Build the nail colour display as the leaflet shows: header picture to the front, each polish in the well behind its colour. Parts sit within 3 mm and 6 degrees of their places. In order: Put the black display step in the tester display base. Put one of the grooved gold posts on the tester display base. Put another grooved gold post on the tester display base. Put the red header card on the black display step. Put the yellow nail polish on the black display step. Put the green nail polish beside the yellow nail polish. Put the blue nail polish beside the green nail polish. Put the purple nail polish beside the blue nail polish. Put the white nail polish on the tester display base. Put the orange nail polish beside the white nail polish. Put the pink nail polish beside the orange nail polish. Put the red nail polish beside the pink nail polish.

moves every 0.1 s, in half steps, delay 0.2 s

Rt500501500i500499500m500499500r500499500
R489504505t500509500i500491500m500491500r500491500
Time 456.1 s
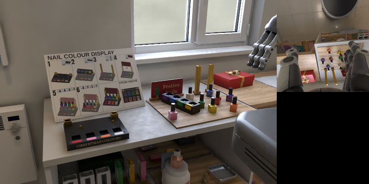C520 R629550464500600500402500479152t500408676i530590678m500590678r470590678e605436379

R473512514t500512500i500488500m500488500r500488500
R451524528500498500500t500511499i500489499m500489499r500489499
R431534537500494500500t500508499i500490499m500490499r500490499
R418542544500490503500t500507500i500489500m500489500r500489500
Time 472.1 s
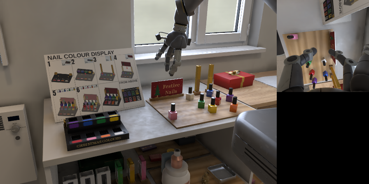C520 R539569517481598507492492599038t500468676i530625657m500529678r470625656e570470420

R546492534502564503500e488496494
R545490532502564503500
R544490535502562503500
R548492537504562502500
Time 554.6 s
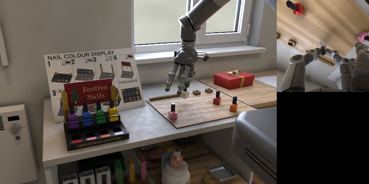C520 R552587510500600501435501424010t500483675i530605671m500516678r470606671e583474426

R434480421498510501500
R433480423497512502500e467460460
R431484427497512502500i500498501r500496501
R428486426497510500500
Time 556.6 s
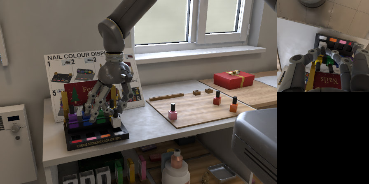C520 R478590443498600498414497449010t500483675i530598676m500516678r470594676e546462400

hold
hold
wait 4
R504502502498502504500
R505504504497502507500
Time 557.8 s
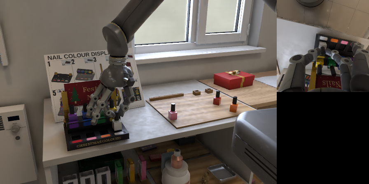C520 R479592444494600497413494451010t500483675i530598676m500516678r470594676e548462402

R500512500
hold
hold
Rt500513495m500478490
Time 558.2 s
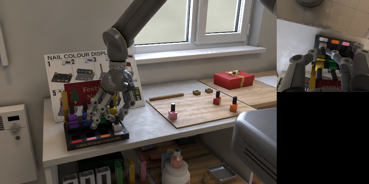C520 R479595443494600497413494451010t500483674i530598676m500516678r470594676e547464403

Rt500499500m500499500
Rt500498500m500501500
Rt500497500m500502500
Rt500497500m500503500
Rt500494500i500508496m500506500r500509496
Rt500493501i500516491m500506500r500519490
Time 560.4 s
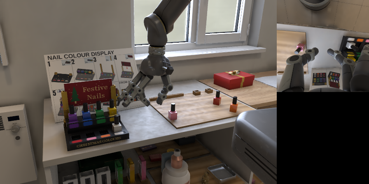C520 R519585458495600499407495463028t500474676i530625657m500525678r470623659e569451401

R600500537500514497500
R598500538500516497500
R598500538500516497500
R600500537500514497500
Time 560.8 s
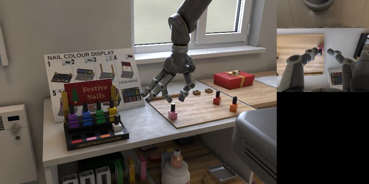C520 R541585467497600500404497474028t500474676i530625657m500525678r470622659e578449402

R600500537500514497500
R600500537500516497500
R599502535500516497500
R599502535500514497500
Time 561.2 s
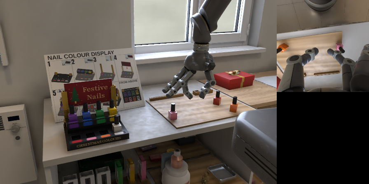C520 R564585475498600500401498485028t500474676i530625657m500525678r470622659e586450405

R600500537500514497500
R601500539502514499500
R600500537500512500500
R596502535499508498500
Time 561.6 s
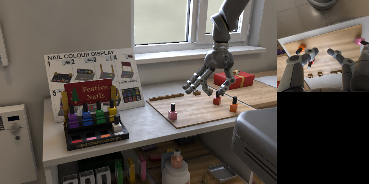C520 R586585484499600500400499496028t500474676i530625657m500525678r470622659e594452408

R590502534500506497500e527520518
R570510526e520518518
R536522513
R512524506
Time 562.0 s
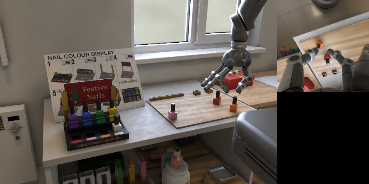C520 R605586491500600500400500501028t500474676i530625657m500525678r470622659e601457413

R501512502
hold
hold
hold
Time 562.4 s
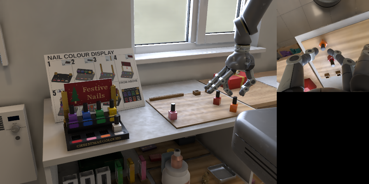C520 R607590492500600500400500501028t500474676i530625657m500525678r470622659e602459414

hold
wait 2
R500514500500498500500t500505500m500495500r500502498
R498526501
R498530501498498501500m500495500
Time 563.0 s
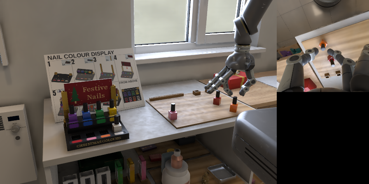C520 R607590492500600500400500501028t500474676i530625657m500525678r470622659e602459415

R498526501t500505500m500495500r500503497
R500516500t500505500m500495500
Rt500505500m500495500
Rt500501500m500499500
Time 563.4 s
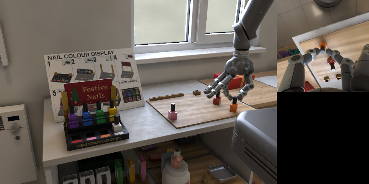C520 R606596492500600499400500500016t500479676i530625657m500519678r470621660e603462418

Rt500509496i500498502m500484493r500502498
Rt500519491i500495505m500469484r500498501
R500498500t500527486i500491508m500459476r500495504
R493482497i500491507r500493505
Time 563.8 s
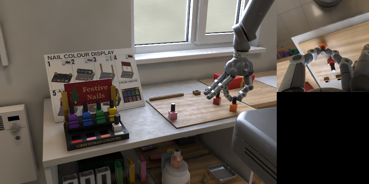C520 R606596492500600500400500500012t500481676i530624658m500517678r470620661e603462418

R480466492i500492506r500495504
R449464480500498500500i500492506r500497502
R422468470500494500500i500492505r500499500
R407470466500490500500i500492505m500460477
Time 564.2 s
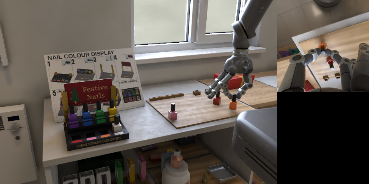C520 R603591491500600500400500500010t500483675i530614666m500516677r470609670e600458414

R403468463500488500500
R403468463498484501500t500525488i500494503r500503498
R403470463498482501500i500494503
R403472463498480501500
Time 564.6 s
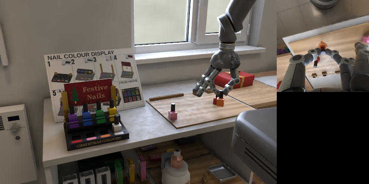C520 R583584483500600501400500491010t500483675i530605671m500516677r470603673e592451407

R403474463498478501500i500494503
R403474463498478501500
R400476463498480501500
R400476463500480503500i500497501
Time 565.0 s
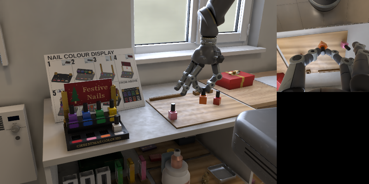C520 R561578474499600500403499475010t500483675i530599675m500516677r470604673e585447401

R402478462500478503500
R403480463500478500500
R401480465500480500500
R400482463498480501500
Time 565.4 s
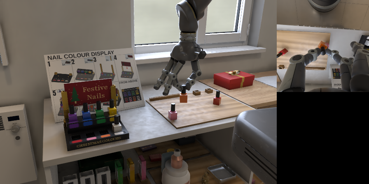C520 R539573466498600500408498460010t500483675i530595676m500516677r470604673e578445397

R402482462498478501500
R400484463500478503500e460506492
R400486463500480503500e459510495
R399488461498480501500
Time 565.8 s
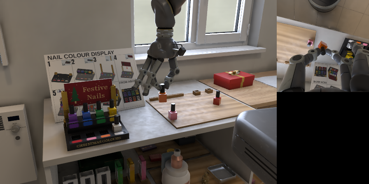C520 R517569458498600499416498445010t500483675i530595676m500516677r470604673e570446395

R402488462498480501500
R400488463500478503500
R400492463501480502500
R403502463501484502500
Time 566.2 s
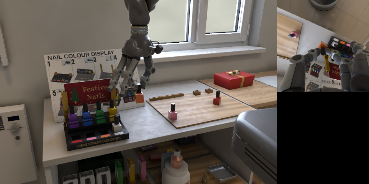C520 R494567449498600498426497433010t500483675i530595676m500516677r470604673e561450395

R408516464498488501500
R424540473498490501500
R443564479501494502500
R467578489501496502500
